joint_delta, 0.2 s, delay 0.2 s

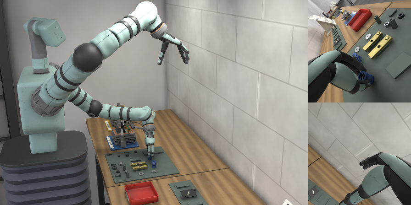R joints 130 79 -96 89 -106 95 -172, 485 -284 1464, 0 0 -100, 100 0 0, 81, tips 13 -10 103, 18 89 104, 3 90 105. L joints 37 22 -34 71 95 -85 -37, 467 84 919, 0 0 -100, -2 100 0, 15, tips 13 -24 104, 20 -53 105, 6 -52 105. Torso joints 405. Base. Camera 85 -1639 1756, 22 93 -30, 97 -24 -3

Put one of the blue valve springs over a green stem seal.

R500500500501500500501500 L475590529602574440544485t500490498i499503499m500505498 B500500500
